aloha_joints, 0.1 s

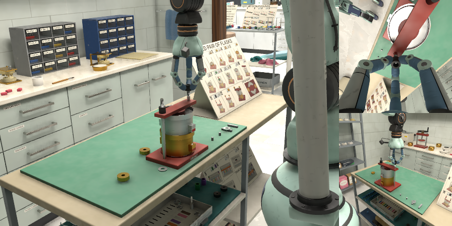R joints 9 2 118 2 54 -10, 370 -56 216, 0 1 -100, 100 0 0, 14, tips 0 -14 146, 13 8 146, -13 8 146. Torso joints 290. Base. Camera -246 839 499, 58 -75 -32, -80 -60 -4
[0.156, 0.028, 2.056, 0.031, 0.935, -0.175, 0.10, 0.000, -0.014, 0.146, 0.013, 0.008, 0.146, -0.013, 0.008, 0.146, 0.290, 0.000, 0.000, 0.000]

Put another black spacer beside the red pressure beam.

[0.156, 0.035, 2.064, 0.031, 0.920, -0.175, 0.00, 0.000, -0.006, 0.142, 0.004, 0.002, 0.141, -0.003, 0.002, 0.141, 0.290, 0.000, 0.000, 0.000]
